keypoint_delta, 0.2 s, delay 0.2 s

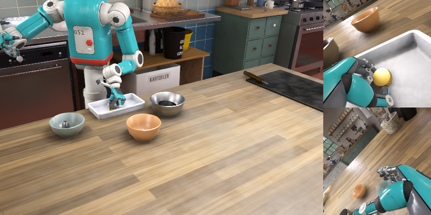R -480 299 1080, 100 2 -5, -5 36 -93, 63, tips 10 -8 81, 14 69 82, 3 70 83, -8 70 80, -19 69 68. L -183 587 1158, -28 90 -33, -76 0 65, 16, tips 11 -12 72, 11 -46 72, 4 -29 45, -7 -27 40, -14 -26 37. Camera 591, 1 44 90, 100 -2 0

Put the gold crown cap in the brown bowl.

R500500500 L501500499504501497497501503t500498500i500502500m500500502r500500501l499500501
